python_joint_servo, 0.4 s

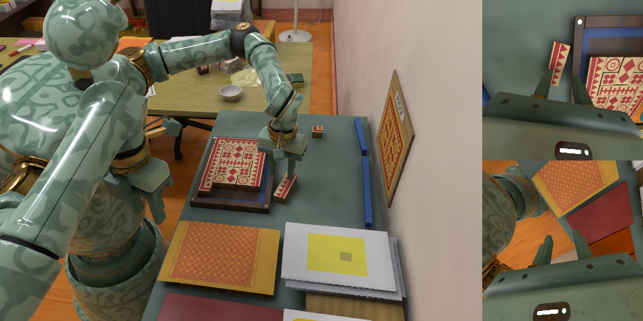R joints 138 57 -78 133 -99 132 -36, 338 -221 1041, 0 -1 -100, 94 -33 0, 39. L joints 115 24 -99 95 129 -101 -3, 541 83 862, -1 -1 -100, -97 24 1, 38. Torso joints 178. Base. Camera 592 -574 1511, -17 72 -68, 98 17 -6
right.servo_j([2.408, 0.999, -1.359, 2.329, -1.723, 2.312, -0.626])
right.gripper.move(0.039)
left.servo_j([2.012, 0.425, -1.723, 1.655, 2.260, -1.765, -0.051])
left.gripper.move(0.038)
torso.move(0.178)
base.move(0.000, 0.000, 0.000)

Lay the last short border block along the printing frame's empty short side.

left.servo_j([1.989, 0.395, -1.706, 1.609, 2.224, -1.759, -0.109])
